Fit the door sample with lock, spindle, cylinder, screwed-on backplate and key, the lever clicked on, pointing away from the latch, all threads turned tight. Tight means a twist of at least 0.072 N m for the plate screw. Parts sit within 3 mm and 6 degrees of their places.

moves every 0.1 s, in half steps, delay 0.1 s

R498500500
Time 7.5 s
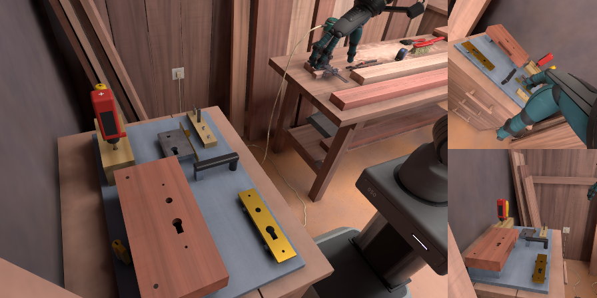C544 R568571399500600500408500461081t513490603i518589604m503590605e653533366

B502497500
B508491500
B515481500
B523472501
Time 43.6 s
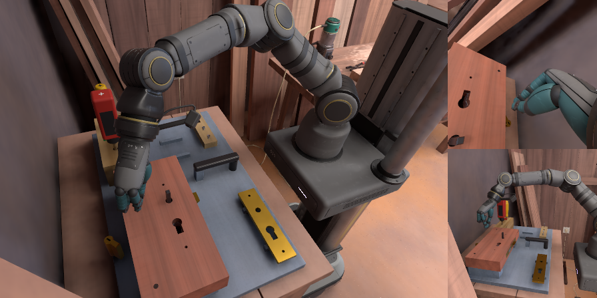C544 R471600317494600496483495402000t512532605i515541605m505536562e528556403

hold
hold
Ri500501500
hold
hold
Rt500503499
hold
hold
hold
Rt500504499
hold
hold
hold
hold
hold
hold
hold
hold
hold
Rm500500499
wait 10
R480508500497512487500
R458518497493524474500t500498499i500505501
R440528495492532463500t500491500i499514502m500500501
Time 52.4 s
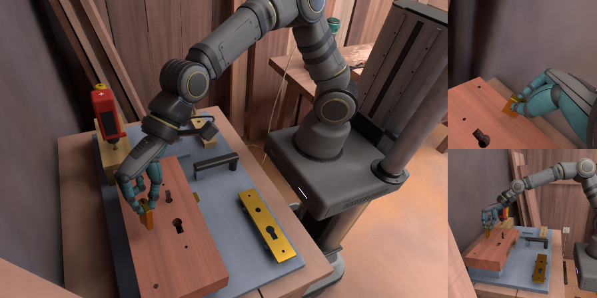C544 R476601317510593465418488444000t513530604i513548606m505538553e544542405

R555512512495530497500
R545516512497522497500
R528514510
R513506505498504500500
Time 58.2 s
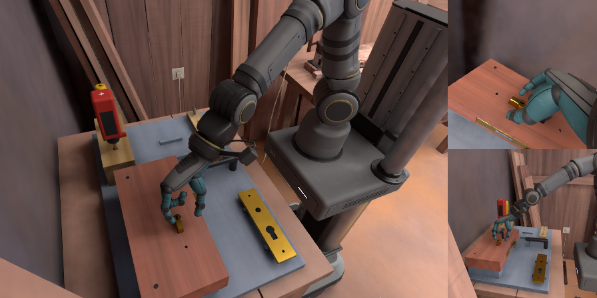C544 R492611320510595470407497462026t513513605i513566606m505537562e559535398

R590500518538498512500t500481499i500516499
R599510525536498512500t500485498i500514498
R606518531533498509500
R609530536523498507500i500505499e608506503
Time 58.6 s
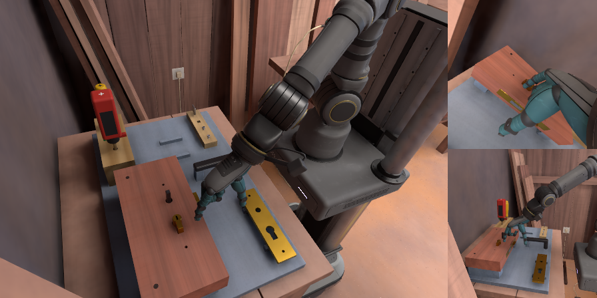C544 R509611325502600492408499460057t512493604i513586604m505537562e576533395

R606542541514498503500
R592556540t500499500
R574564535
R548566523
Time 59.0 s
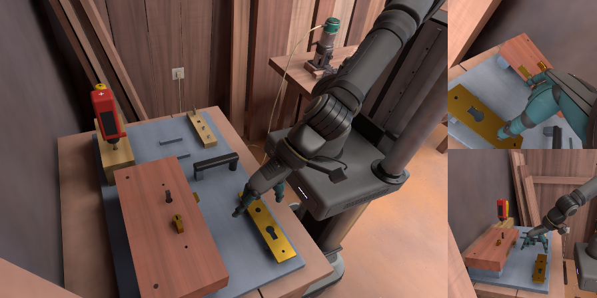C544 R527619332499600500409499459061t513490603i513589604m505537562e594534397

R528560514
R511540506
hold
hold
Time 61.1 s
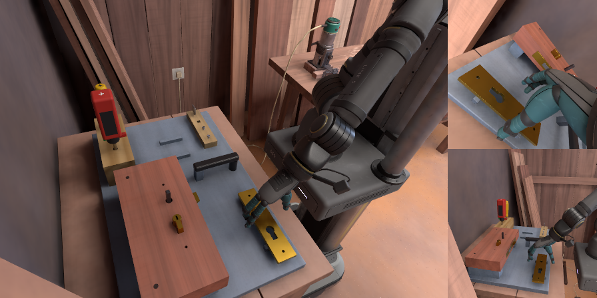C544 R532629334500600500409500459081t513490603i520589604m505581606e597535394

hold
hold
hold
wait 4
R498512502t500508501i500494501m500496500
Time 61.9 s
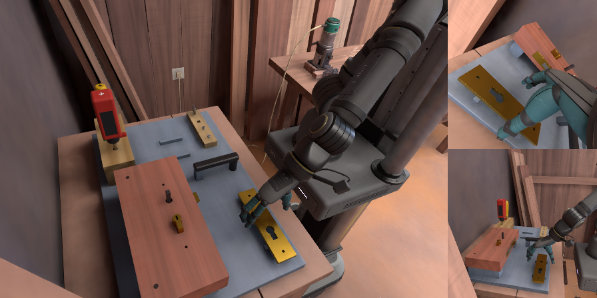C544 R532629334500600500409500459081t513490603i520589604m505590605e598535394

R500526502t500513501i500489501m500490500
R500534502t500515501i500486501m500487501
R498532500t500506500i500489500m500487500
R498520502t500505500i500496500m500495500
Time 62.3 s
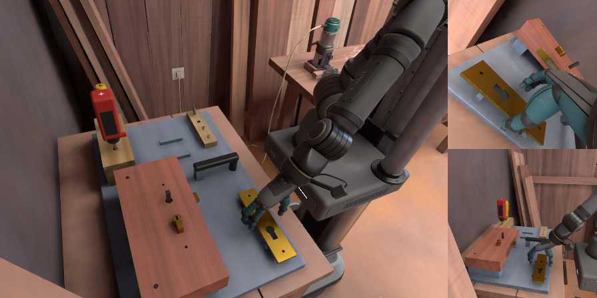C544 R532633334500600500409500459063t513502604i520577606m505579605e597536391

R498510502i500498500m500495500
Rt500510500i500498500
Rt500501500i500499500
hold
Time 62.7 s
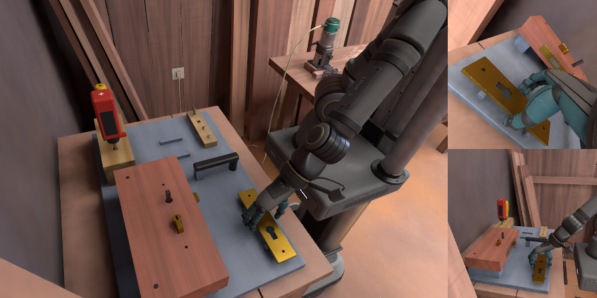C544 R532635334500600500409500459052t513508605i520573606m505573605e597536388

Rt500502500i500498500m500497500
Rt500504500i500496500m500495500
hold
Rt500504500i500496500m500495500
Rt500504500i500496500m500495500
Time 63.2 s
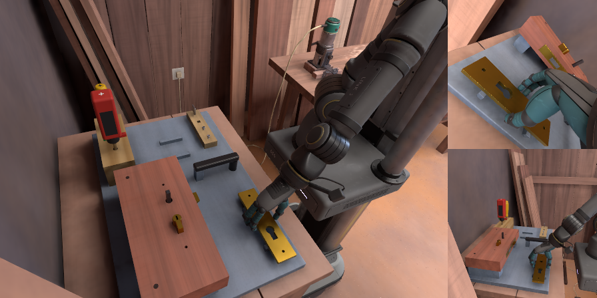C544 R532635334500600500409500459046t513510605i520569605m505569605e597536388

Rt500504500i500495500m500495500
Rt500499500i500495500m501500500
Rt500501500i501500500m500499500
Rt500505499i500499499m500497499
Rt501510499i500497500m500495499
hold
Ri500496500m500495499
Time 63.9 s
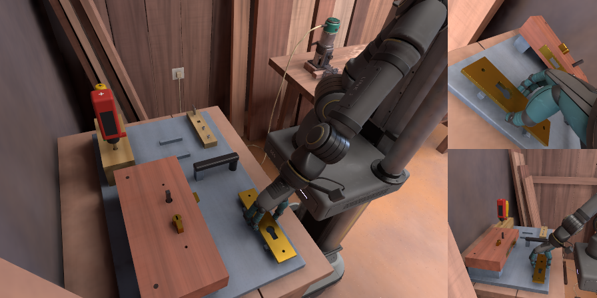C544 R532635334500600500409500459041t513512604i520566605m505565605e597536388

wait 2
R496472501
R489442502
R470416508
R450406514
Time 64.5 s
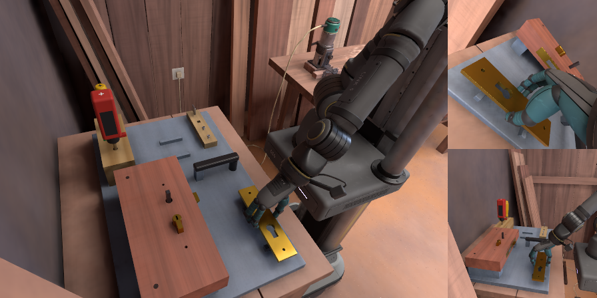C544 R532631334500600500409500459040t513512604i520565606m505565605e597536392

R433400518
R422400518
R410410511
R398426500
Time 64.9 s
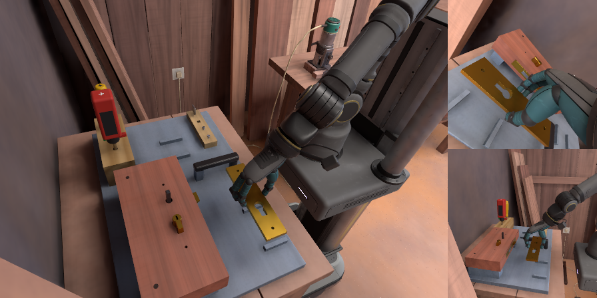C544 R522614336500600500409500459040t513512604i520565606m505565605e594534401

R387450484
R382474470
R384494459
R391506456
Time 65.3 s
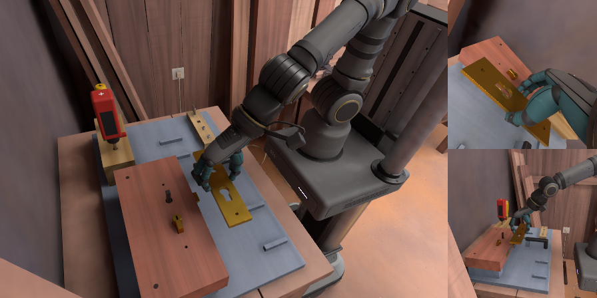C544 R502603334501600501409501459040t513512604i520565606m505565605e580532397

R412516463
R435520472
R465516484
hold
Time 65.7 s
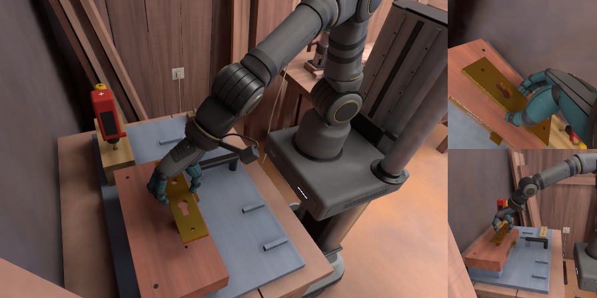C544 R485606327501600501409501459040t513512605i520565606m505565605e561535393

hold
hold
hold
hold
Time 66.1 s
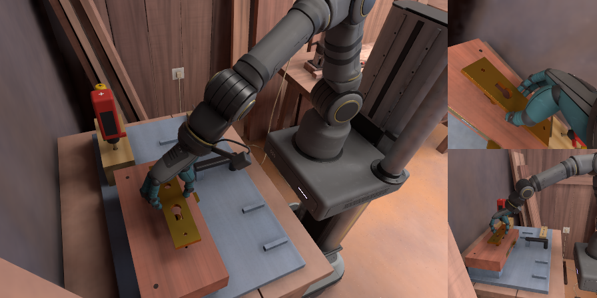C544 R484607326500600500409500459040t513512604i520565606m505565605e559536392

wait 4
R502506502498500502500
R502512502496498501500
R502520502496498501500
R500522502
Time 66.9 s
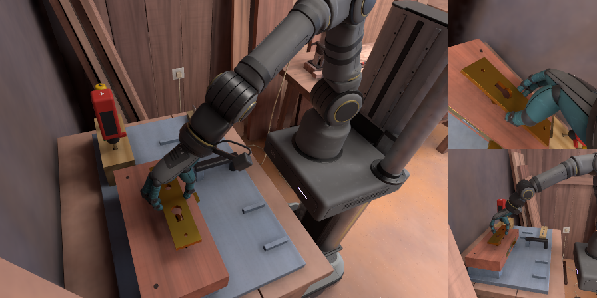C544 R484608326499600499409499459040t513512605i520565606m505565605e560536392

R500522500
R500522500
R500522502
R498520502
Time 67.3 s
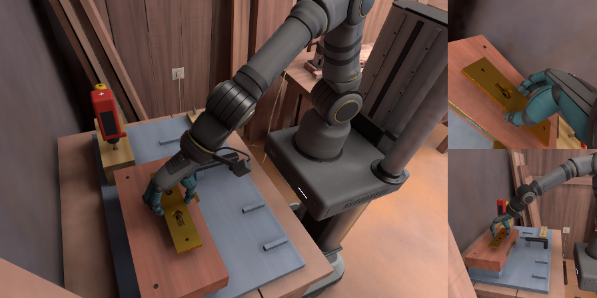C544 R484612326499600498409498459040t513512605i520565606m505565605e559536392

R498514502
hold
hold
hold
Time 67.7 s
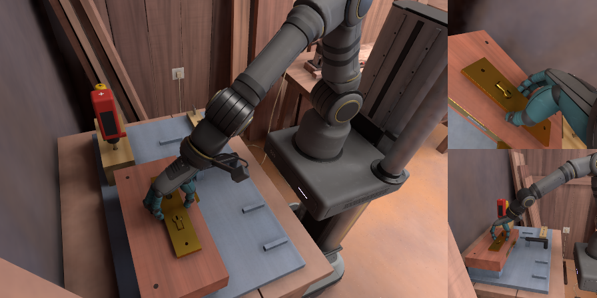C544 R484615326499600498409498459040t513512605i520565606m505565605e558537391

hold
R500500500
R498504500
R498506500
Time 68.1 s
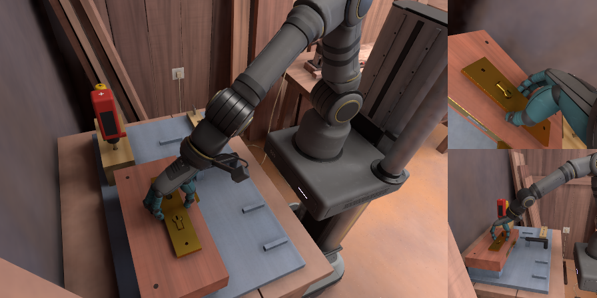C544 R484615326499600498409498459040t513512605i520565606m505565605e558537391

hold
R500500502
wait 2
R500502502t500504500i500498500m500498500
Rt500499500i500499500m500499500
Ri500501500m500501500
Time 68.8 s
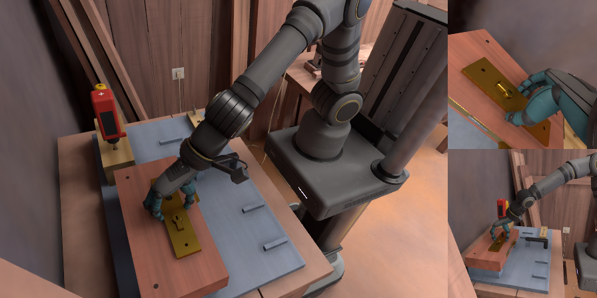C544 R484616326499600498409498459040t513512605i520565606m505565605e557537391

Rt500498500i500502500m500502500
Rt500498500i500503500m500503500
Rt500497500i500503500m500504500
Rt500495500i500504500m500505500
Rt500494500
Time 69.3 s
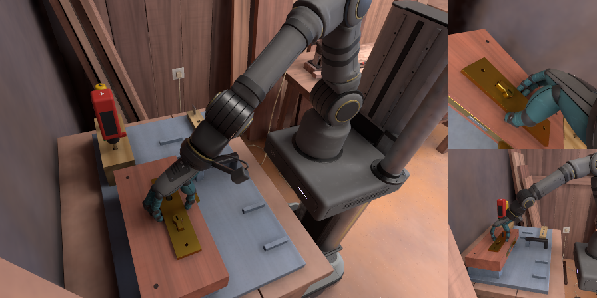C544 R484616326499600498409498459045t513511604i520568606m505568605e557537391

Rt500494500m500503500
Rt500495500m500502500
hold
hold
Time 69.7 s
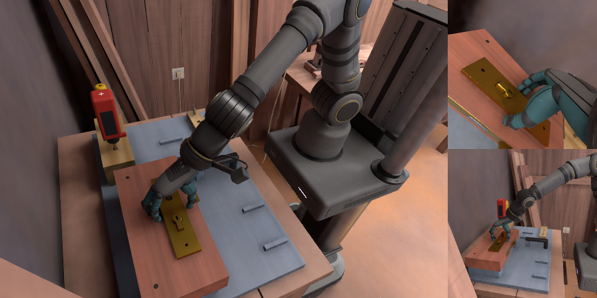C544 R484616326499600498409498459053t513506605i520571606m505572605e557537391

Rt499503500i500499500m500499500
Rt500512499i499495499m500494499
Rt500521498i499491499m500490498
Rt501524497i499490499m500489498
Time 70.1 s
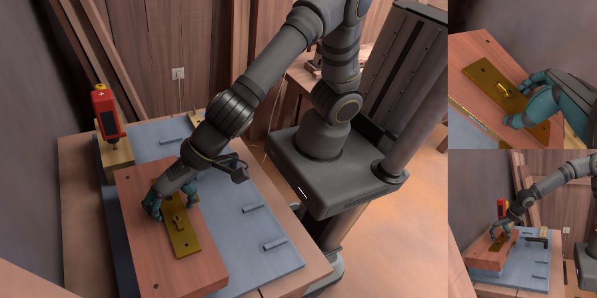C544 R484616326499600498409498459047t513510604i520568605m505569605e557537391

R498488500t500499500i501500500m500501500
R498462500t500511499i500494500m500495500
R503444515t502525494i499486498m499488498
R518446541t503536487i498480496m499481495
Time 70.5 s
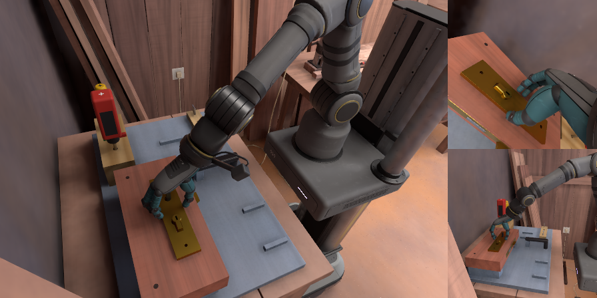C544 R484613326499600498409498459035t513518604i520564605m506565605e558536391

R529466572500498500500t503531486i498482495m499482494
R536488600502494500500t498488504i501504501m501503502
R536506618502486498500t498481509i501504503m501504505
R530518627502476498500t499492505i501500501m500502503
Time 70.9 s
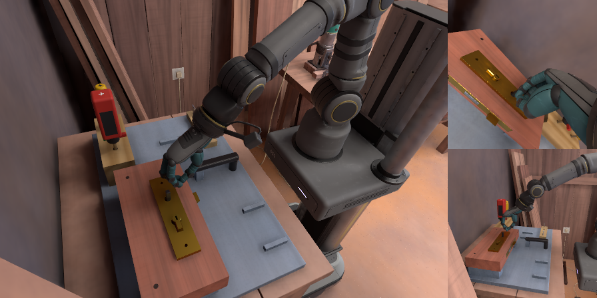C544 R489607340499600498410498456001t514539599i519552603m505552602e570533396

R520520617500474498500t499492503i501502501m500501501
R509514573500482500500i500500501m500500501
Rm500502501
R501502506
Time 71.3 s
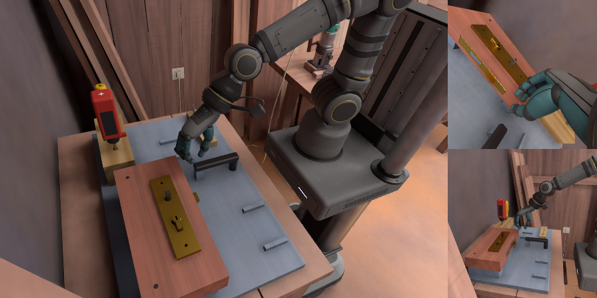C544 R493610357499600498416498445015t513527604i520555605m505554605e581532399

hold
hold
hold
R504508540500488500500
R509516580500476498500
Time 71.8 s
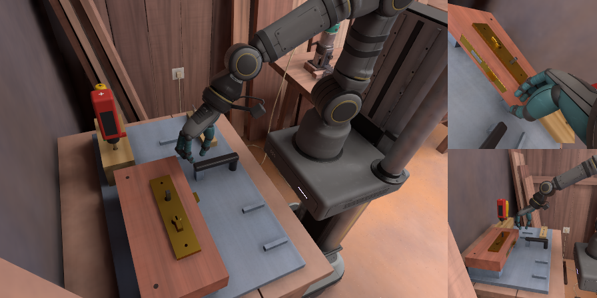C544 R493610358499600499417499445017t512525604i520554606m505555605e581532400

R513522611500466498500
R515524622500464498500
R516526626502462500500
R516530626502464500500
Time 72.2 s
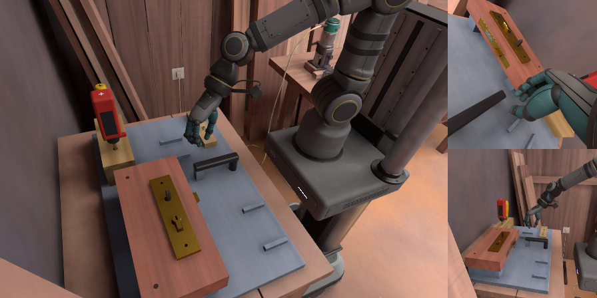C544 R495614378500600499429499429017t512525604i520554606m505555605e582532402

R513540618502466500500
R511550603502470498500
R507556573502478498500
R505556542502488498500
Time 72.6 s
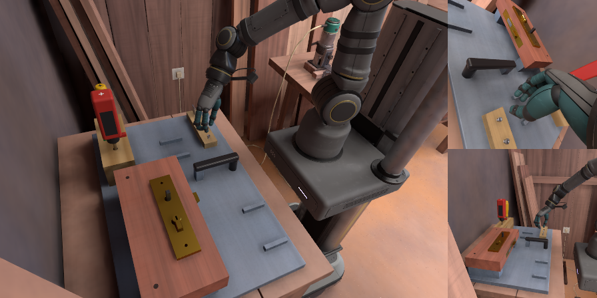C544 R498621398500600499445499416017t512525604i520554606m505555605e575532404

R502540517
hold
hold
hold
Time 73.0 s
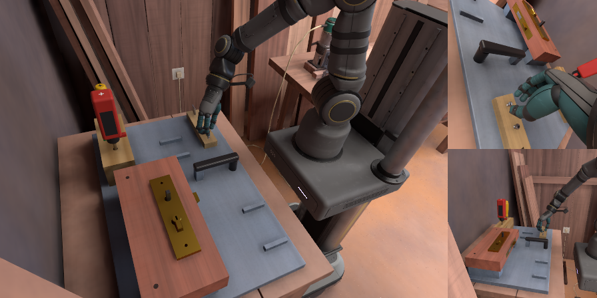C544 R499628401500600500448500415017t512525604i520554606m505555605e567533404

hold
hold
R498500500
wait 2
R496510499500498500500
R496522499
R496528499
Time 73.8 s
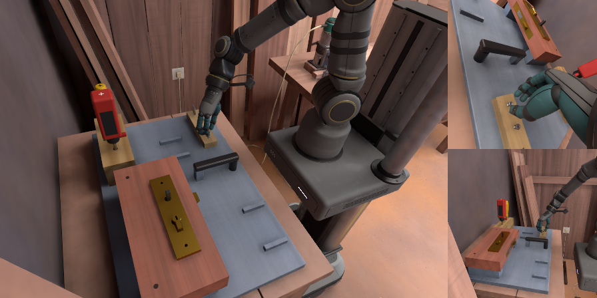C544 R498629401500600500449500414017t512525604i520554606m505555605e567533404

R498526500
R500516500
hold
hold
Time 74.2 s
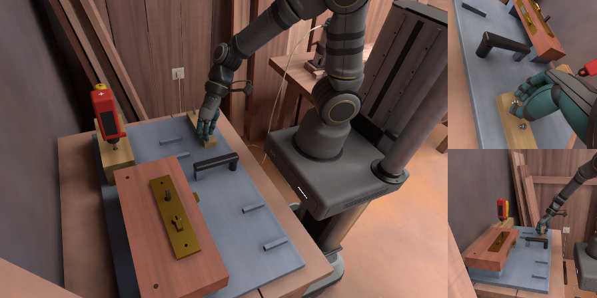C544 R498633401500600500449500414017t512525604i520554606m505555605e563534404

hold
Rt500501500i500498500m500499500
Rt500505500i500493500m500495500
hold
Rt500505500i500493499m500495500
Rt500505500i500493499m500495500
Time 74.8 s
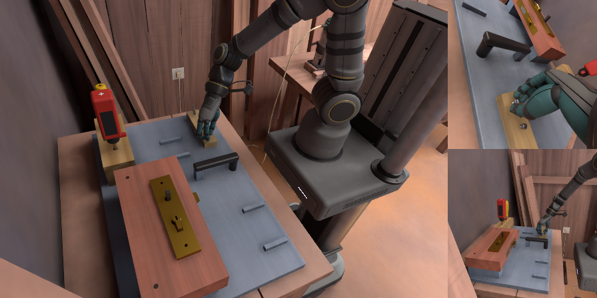C544 R498633401500600500449500414010t512528605i520549606m505551605e563534404

Rt500505500i500494499m500495500
Rt500499500i500499500m500495500
Rt501502499i500499499m500499499
Rt501504499m500499499
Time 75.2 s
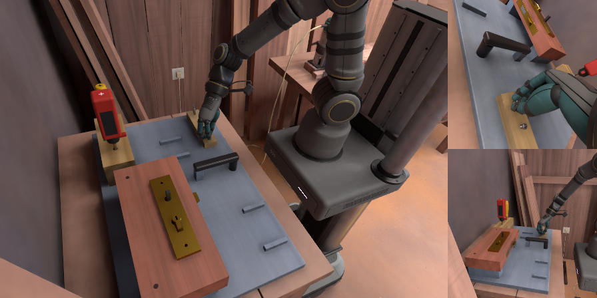C544 R498633401500600500449500414003t512531605i520544606m505547606e563534404

Ri500498499m500500499
hold
Rt500503499
Ri499499500
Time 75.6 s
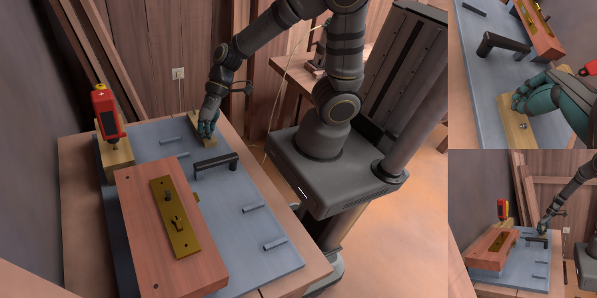C544 R498633401500600500449500414002t513531605i521544605m505547605e563534404

hold
hold
R498490502
R498472502
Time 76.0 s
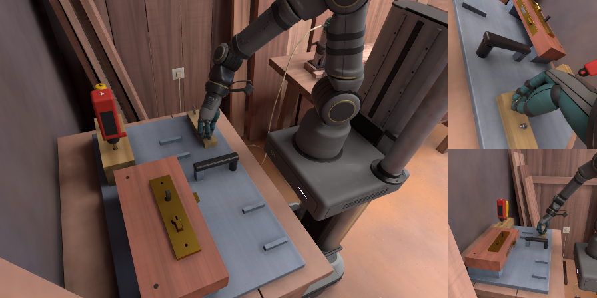C544 R498633401500600500449500414002t513531605i520545605m505547605e563534404

R498454491
R497440475
R496430450
R497420430
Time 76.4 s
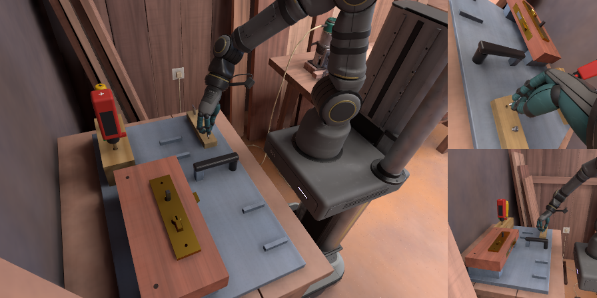C544 R498626400500600500449500414002t513532605i520545605m505547605e569533404

R498422407
R497434393
R497454381
R498470375
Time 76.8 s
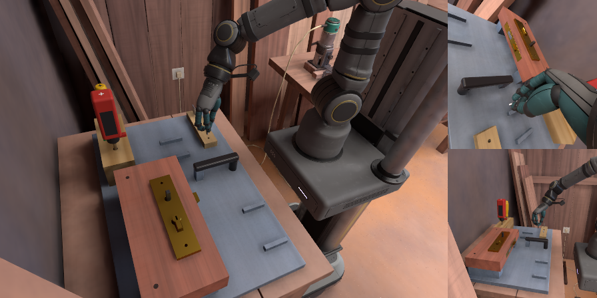C544 R498613384500600501449501414002t513532605i520545605m505547605e579532403

R501482371
R502486369t499503499m500498499
R500488369
R500490369
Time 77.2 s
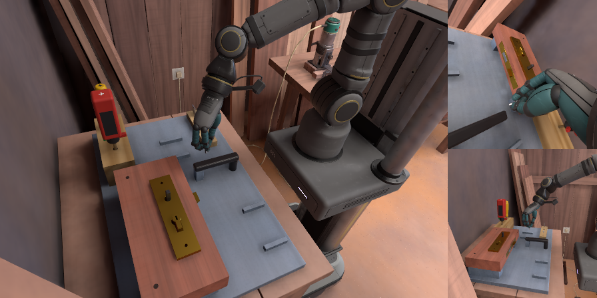C544 R498608361500600501449501414002t513532605i520545605m505547605e579532402

R499490371
R501488371
R496490374
R491496381
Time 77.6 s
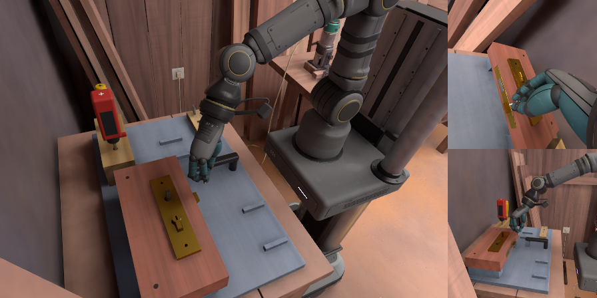C544 R498606338500600501449501414002t512532604i520544605m505547605e573533398

R482504396
R474512413
R471518428
R470520442
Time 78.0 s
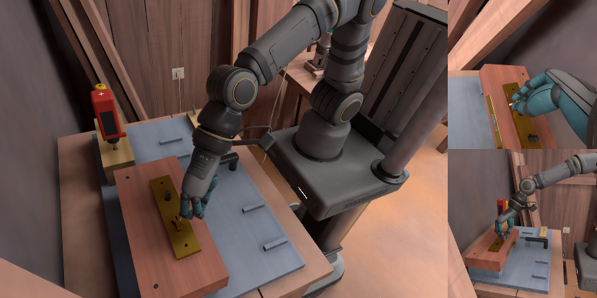C544 R496606318501600501449501414002t512532604i520544605m505547605e563535391

R476516460
hold
R495502495
R498498502498500502500
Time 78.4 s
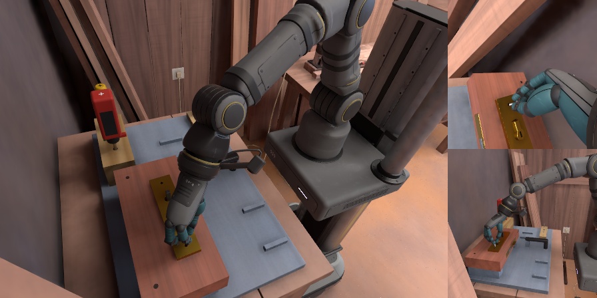C544 R492609309501600500449501414002t512532604i520544605m505547605e556538385

hold
hold
hold
hold
hold
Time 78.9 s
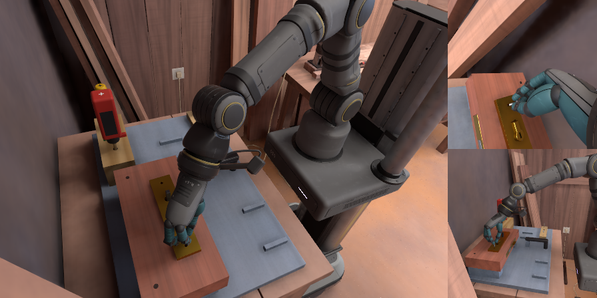C544 R492609309500600499449499414002t512532604i520544605m505547605e556538385

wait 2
R500500502
hold
R500504502
hold
R500506500
R498506500
R498508500500500502500
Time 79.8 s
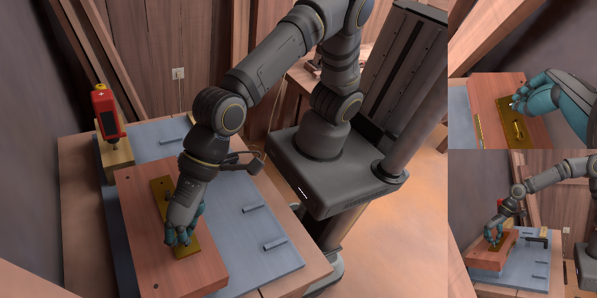C544 R492610309500600499449499414002t512532604i520544605m505547605e556538385

R498506502
R502506502499500504500
R501506504499500504500
R502506502
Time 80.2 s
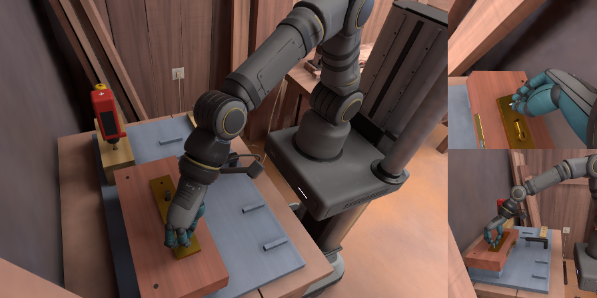C544 R492611309498600499449498414002t512532604i520544605m505547605e556539385

R500506502500500502500
R498506502500500502500
R498506502
R500508502499500504500
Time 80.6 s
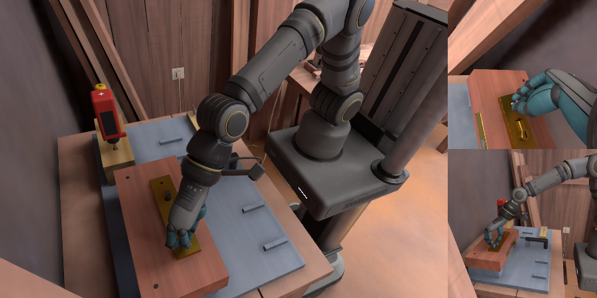C544 R492612309497600499449497414002t512532604i520544605m505547605e556538385

R500508500
R502504500499500504500
R500502502
hold
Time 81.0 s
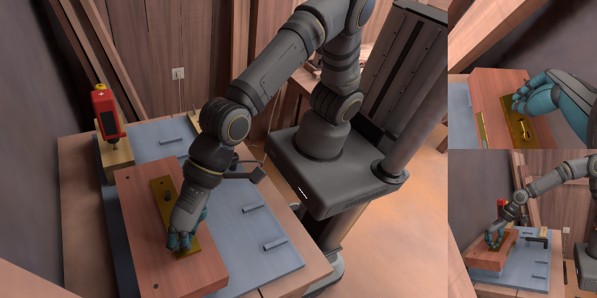C544 R492614309495600499449496414002t512532604i520544605m505547605e557538385

hold
hold
Rt500501500i500499500m500499500
Rt499500500i500499500m500499500
